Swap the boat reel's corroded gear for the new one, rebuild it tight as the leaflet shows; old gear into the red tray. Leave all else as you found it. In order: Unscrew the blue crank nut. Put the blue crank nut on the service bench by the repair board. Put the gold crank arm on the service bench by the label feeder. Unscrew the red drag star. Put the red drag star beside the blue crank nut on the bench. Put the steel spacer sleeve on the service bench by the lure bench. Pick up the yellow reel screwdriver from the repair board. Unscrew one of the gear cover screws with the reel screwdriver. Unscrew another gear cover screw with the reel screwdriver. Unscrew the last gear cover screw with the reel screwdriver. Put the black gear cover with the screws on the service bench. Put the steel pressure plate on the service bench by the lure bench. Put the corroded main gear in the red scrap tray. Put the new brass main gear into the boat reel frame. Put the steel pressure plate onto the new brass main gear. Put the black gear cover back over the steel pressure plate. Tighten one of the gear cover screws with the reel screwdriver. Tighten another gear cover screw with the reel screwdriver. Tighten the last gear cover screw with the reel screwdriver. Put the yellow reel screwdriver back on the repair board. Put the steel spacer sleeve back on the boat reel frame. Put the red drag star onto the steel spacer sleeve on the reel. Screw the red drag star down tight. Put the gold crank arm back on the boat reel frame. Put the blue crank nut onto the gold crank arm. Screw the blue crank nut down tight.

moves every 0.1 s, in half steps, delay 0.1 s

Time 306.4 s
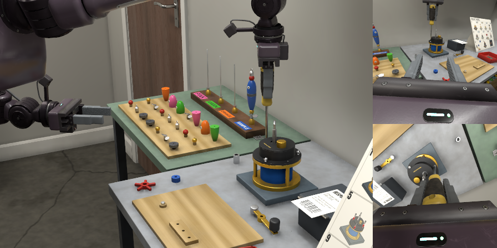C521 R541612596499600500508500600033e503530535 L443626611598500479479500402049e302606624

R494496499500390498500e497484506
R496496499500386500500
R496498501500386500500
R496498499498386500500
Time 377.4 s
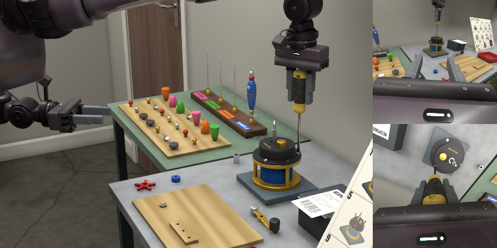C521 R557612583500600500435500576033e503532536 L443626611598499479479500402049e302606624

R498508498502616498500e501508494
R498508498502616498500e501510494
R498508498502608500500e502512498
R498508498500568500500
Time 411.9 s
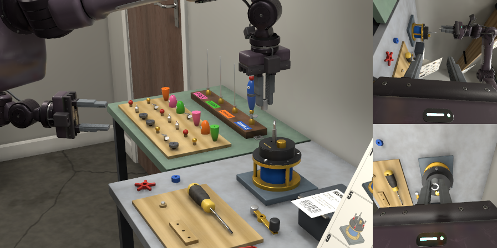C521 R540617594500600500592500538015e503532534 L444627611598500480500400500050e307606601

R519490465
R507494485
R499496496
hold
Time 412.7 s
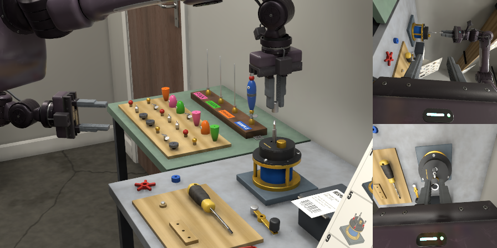C521 R544617587500600500592500538015e502533529 L444627611598500480500400500050e307606601

R496532501
R496534499
R496530499
R498526500
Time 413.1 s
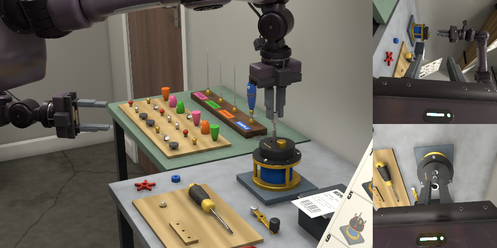C521 R544624588500600500592500538015e503535530 L444627611598500480500400500050e307606601

R498526500
R498528500
R498534500
R498534500
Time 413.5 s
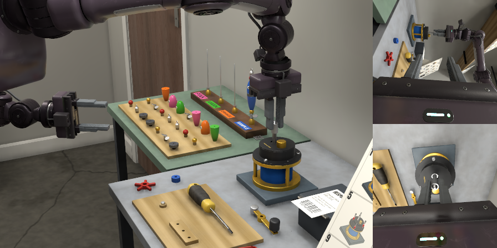C521 R544630588500600500592500538015e503537531 L444627611598500480500400500050e306606601

R498530500
R498520500
R498510500
hold
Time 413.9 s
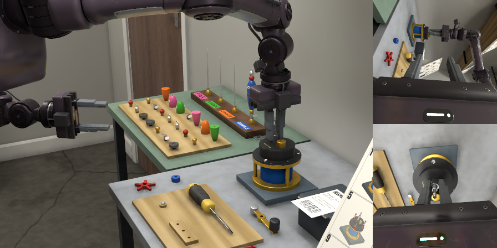C521 R544636588500600500592500538015e504539532 L444627611598500480500400500050e307606601

hold
hold
R498500500500500500518
hold
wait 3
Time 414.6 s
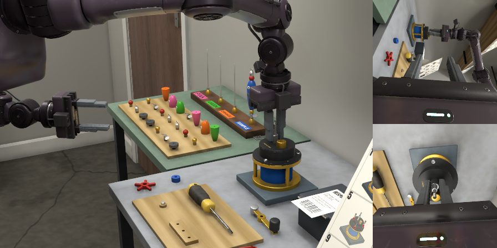C521 R544637587500600500592500538032e504539532 L444627611598500480500400500050e307606601

hold
R494486499
R496470499
R498450502
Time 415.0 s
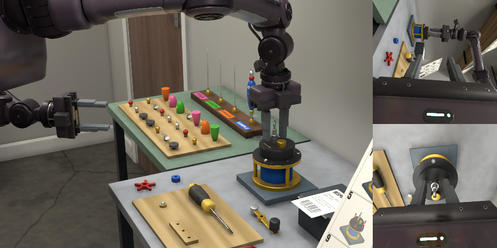C521 R544635587500600500592500538033e503539531 L444627611598500480500400500050e307606601

R496434499
R496436499
R496456499
R492468500e498484502
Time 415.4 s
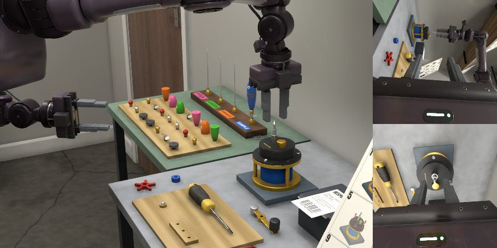C521 R544622587500600501592500538033e502535529 L444627611598500480500400500050e306606601

R482468501500502500500
R459474502500506500538
R430492503500508500500
R409508505500510500500
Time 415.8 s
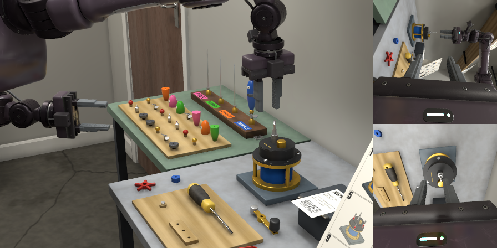C521 R535618588500600500594500535033e501534525 L444627611598500480500400500050e306606601

R401518507500512500500
R399524507500512500500
R399526507500512500500
R397528505500512502500
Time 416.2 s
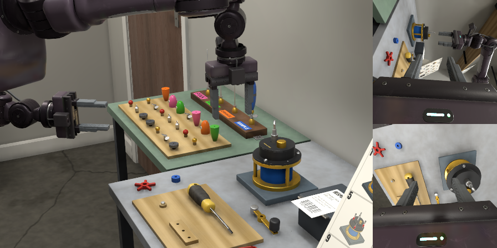C521 R514623590501600500597499526071e500537520 L444627611598500480500400500050e307607601

R397530505500512502500e503504507
R401530505500512500500e505500515
R401530505500512500500e508502524
R399532505500512502500e510506532
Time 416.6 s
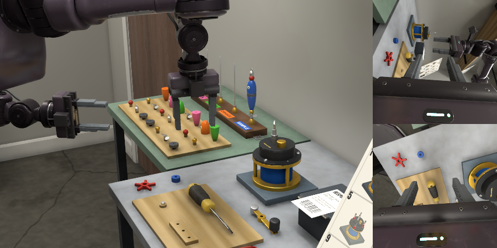C521 R492630591501600500599499517071e501538523 L444627611598500480500400500050e307606601

R399532507502512502500e511506541
R403534506500512500500
R407536505500512500500
R424546504502512500500
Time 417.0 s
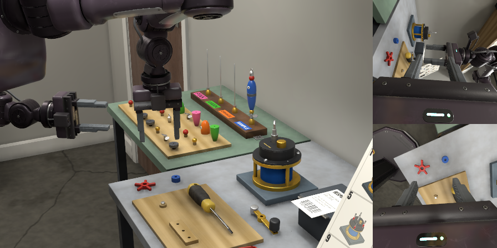C521 R471638592500600500600500508071e504540534 L444627611598500480500400500050e307606601

R451560501500512500500
R473562501500510500500
R490548500500508500500
R496528497
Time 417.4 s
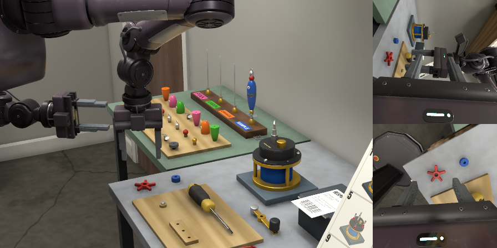C521 R464649593500600500600500501071e505545542 L444627611598500480500400500050e307606601

R498510500
R498500500
hold
hold
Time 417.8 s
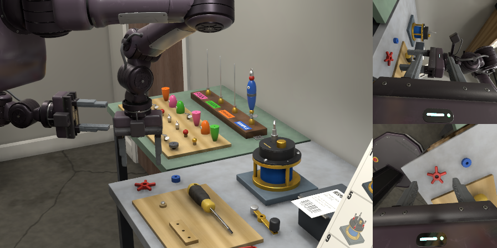C521 R464652593500600500600500500071e505547543 L444627611598500480500400500050e307606601

hold
hold
R500500500
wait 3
R499502494
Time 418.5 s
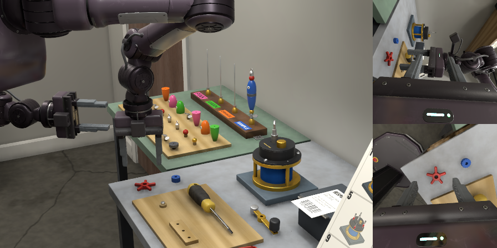C521 R465652593500600500600500500071e505547543 L444627611598500480500400500050e307606601

R501508486
R503526482502500500500
R503544482e496530479
R500554488e497536493
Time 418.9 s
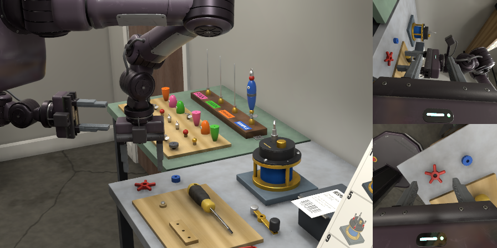C521 R466658589500600500600500500071e505551539 L444627611598500480500400500050e307606601

R499552496
R498534502
R498516502
hold
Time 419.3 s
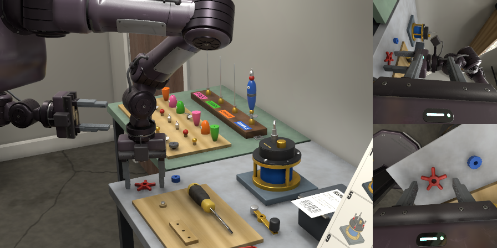C521 R466666589500600500600500500071e504555540 L444627611598500480500400500050e307607601

R496500499
R498498500500500500460
R498500500500500500460
R498498500500500500460
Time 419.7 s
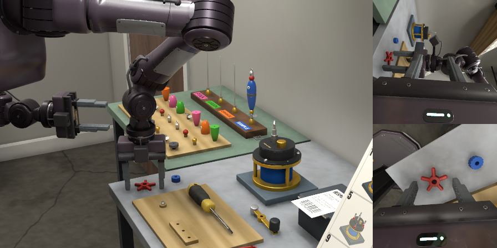C521 R466666589500600500600500500064e504555540 L444627611598500480500400500050e307607601

R498498500500500500460
R498498500500500500460
R498498500500500500465
hold
